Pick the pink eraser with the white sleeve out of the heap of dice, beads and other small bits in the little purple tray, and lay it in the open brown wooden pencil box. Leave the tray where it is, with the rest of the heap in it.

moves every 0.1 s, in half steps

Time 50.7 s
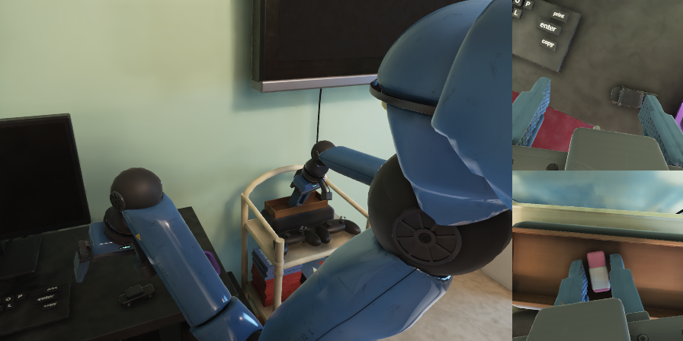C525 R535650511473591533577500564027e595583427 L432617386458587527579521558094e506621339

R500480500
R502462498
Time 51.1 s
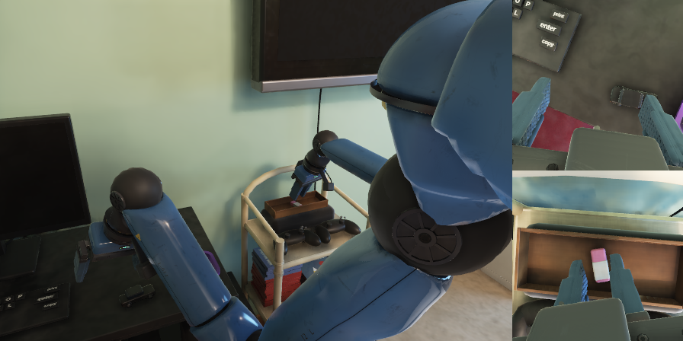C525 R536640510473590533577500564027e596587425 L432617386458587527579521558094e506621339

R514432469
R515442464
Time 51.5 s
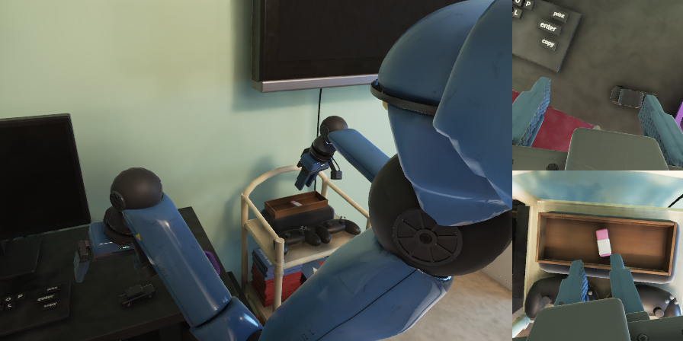C525 R539629504473590533577500564027e599594420 L432617386458587527579521558094e506621339

hold
hold
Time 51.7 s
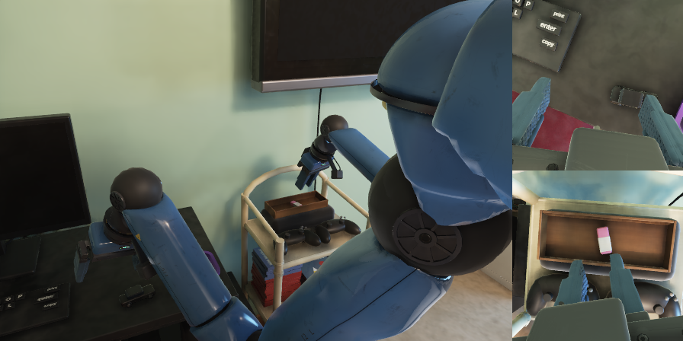C525 R539629503473590533577500564027e599595420 L432617386458587527579521558094e506621339

hold
R502498500
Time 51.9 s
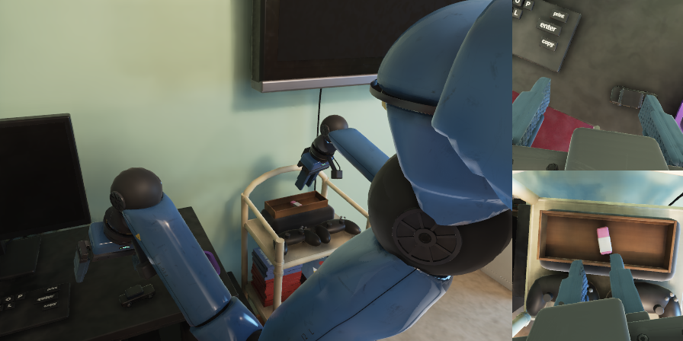C525 R539629503473591533577500564027e599595420 L432617386458587527579521558094e506621339

hold
hold
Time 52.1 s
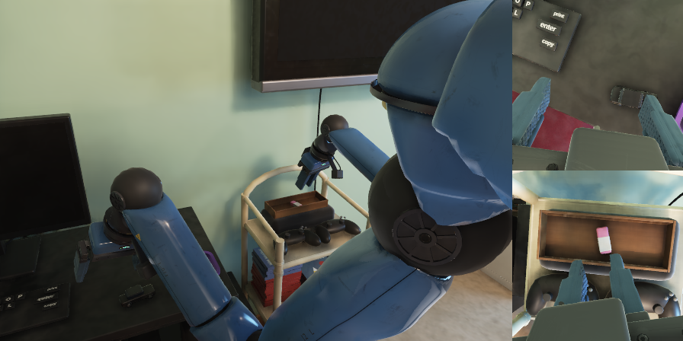C525 R539629503473591533577500564027e599595420 L432617386458587527579521558094e506621339

hold
hold
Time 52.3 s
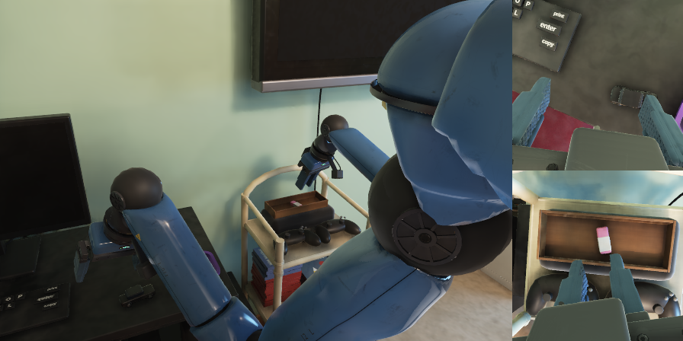C525 R539629503473591533577500564027e599595420 L432617386458587527579521558094e506621339

hold
hold
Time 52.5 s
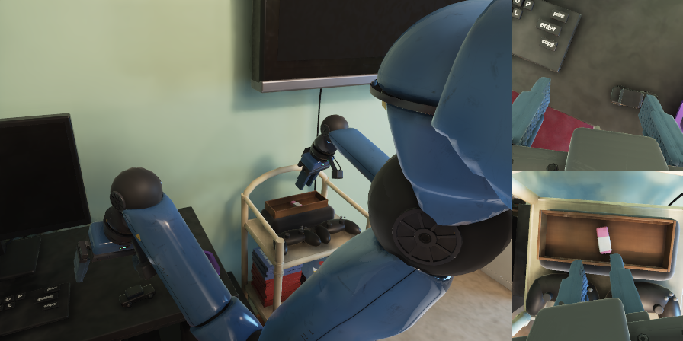C525 R539629503473591533577500564027e599595420 L432617386458587527579521558094e506621339

hold
hold
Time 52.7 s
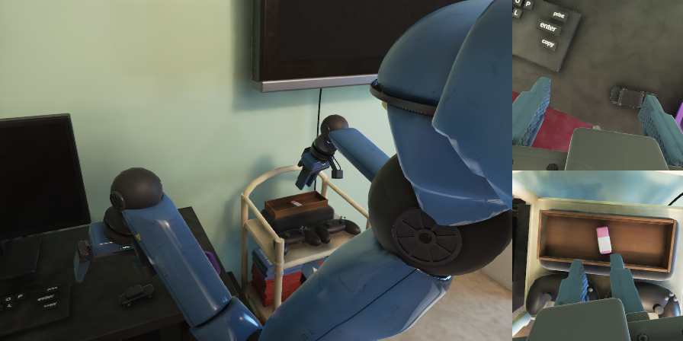C525 R539629503473591533577500564027e599595420 L432617386458587527579521558094e506621339

hold
hold
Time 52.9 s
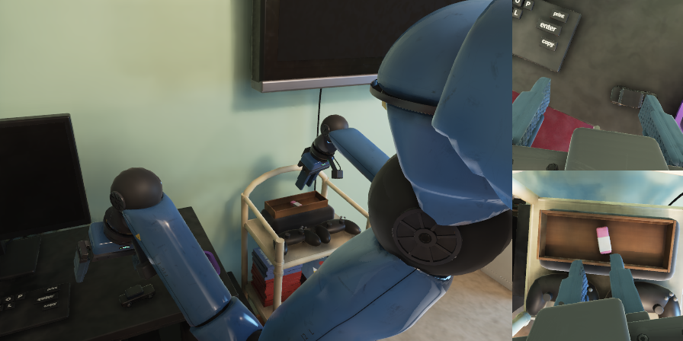C525 R539629503473591533577500564027e599595420 L432617386458587527579521558094e506621339

hold
hold
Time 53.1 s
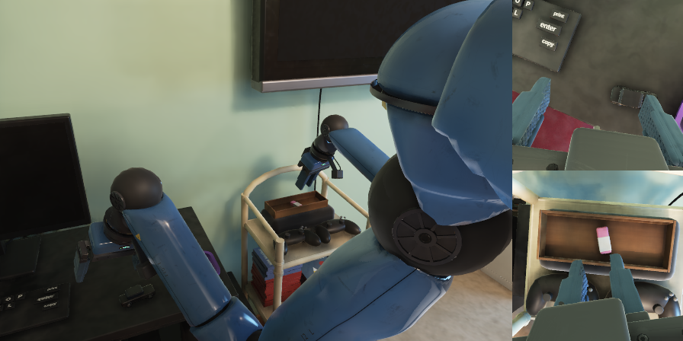C525 R539629503473591533577500564027e599595420 L432617386458587527579521558094e506621339

hold
hold
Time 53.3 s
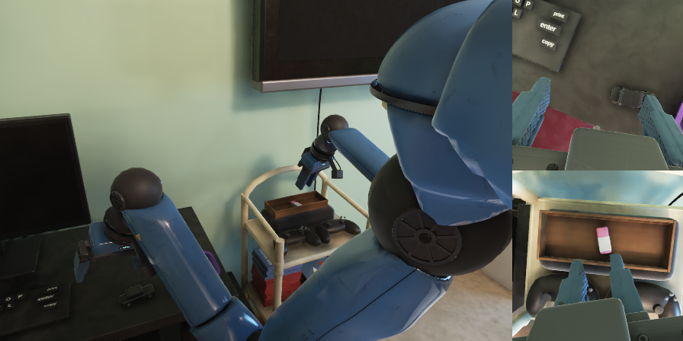C525 R539629503473591533577500564027e599595420 L432617386458587527579521558094e506621339

hold
hold
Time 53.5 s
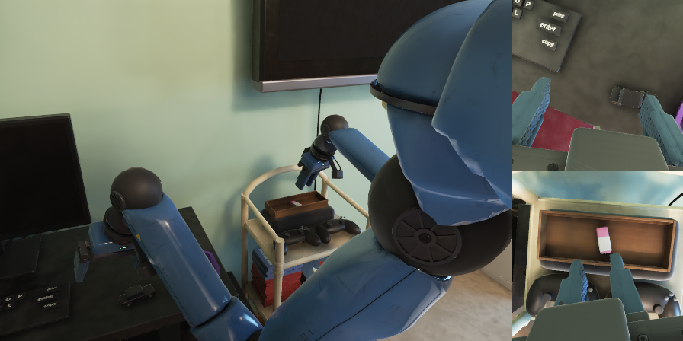C525 R539629503473591533577500564027e599595420 L432617386458587527579521558094e506621339

hold
hold
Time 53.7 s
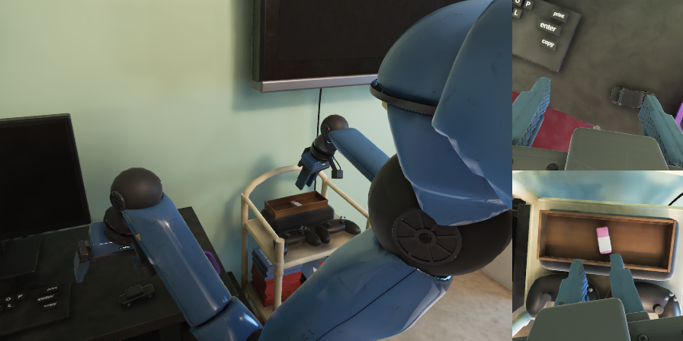C525 R539629503473591533577500564027e599595420 L432617386458587527579521558094e506621339

done
